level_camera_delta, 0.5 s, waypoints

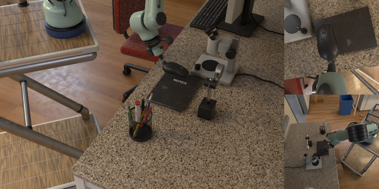R 82 883 1151, 44 87 -23, -46 0 -89, 0. Camera 954, -1 67 74, 100 1 0

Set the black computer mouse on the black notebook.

R493528442500500500500
